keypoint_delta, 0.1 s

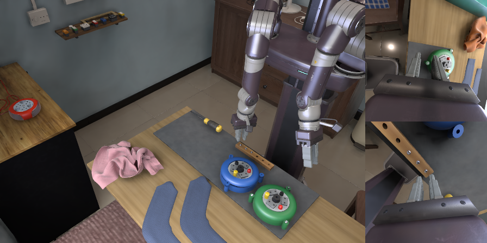R 253 916 923, 0 100 1, -98 0 -21, 19. L 451 808 688, 11 85 -51, -75 -26 -61, 29. Base. Camera 976, 0 67 75, 100 0 0

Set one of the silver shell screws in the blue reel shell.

R500504497 L500500500 B500500500
